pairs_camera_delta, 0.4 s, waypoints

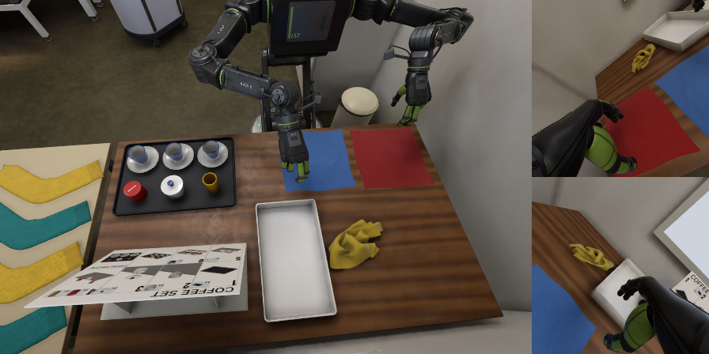R 92 -31 747, 0 55 84, 30 80 -52, 70, tips 15 4 124, 23 90 126, 6 89 125, -10 40 66, -21 39 59. L 457 -221 830, -1 44 90, -12 -89 43, 70, tips 15 -4 125, 24 -89 126, 6 -90 125, -10 -40 66, -21 -39 60. Base. Camera 802, 1 -44 -90

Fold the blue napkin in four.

R: position x=+0 y=-10 z=+15 rotation rx=+7.1 ry=+1.8 rz=+3.1 grip=+1 thumb thumb_x=+0 thumb_y=+0 thumb_z=+0 index index_x=+0 index_y=+0 index_z=-1 middle middle_x=+0 middle_y=+0 middle_z=+0 ring ring_x=+0 ring_y=+0 ring_z=+0 little little_x=+0 little_y=+0 little_z=+0 | L: position x=+0 y=+0 z=+0 grip=-1 thumb thumb_x=+0 thumb_y=+0 thumb_z=+0 index index_x=+0 index_y=+0 index_z=+0 middle middle_x=+0 middle_y=-1 middle_z=+0 ring ring_x=+0 ring_y=+0 ring_z=+0 little little_x=+0 little_y=+0 little_z=+0 | base forward=+0 left=+0 turn_left=+0.0
